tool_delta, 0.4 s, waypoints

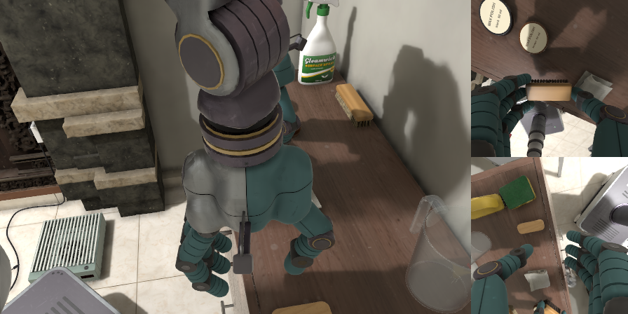R 13 496 318, 6 100 2, -100 6 6, 79, tips 0 -55 232, 37 53 234, 0 52 235, -37 53 234. L 33 540 682, 0 100 0, 60 0 -80, 105, tips 0 66 232, 37 -55 234, 0 -67 235, -37 -52 234. Camera 631, -2 67 74, 100 4 0

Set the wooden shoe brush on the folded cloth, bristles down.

R500500500500500500501t500500500i500500500m500501500r500500500 L480598497500500476485t500488499i500502500m500514499r500500500
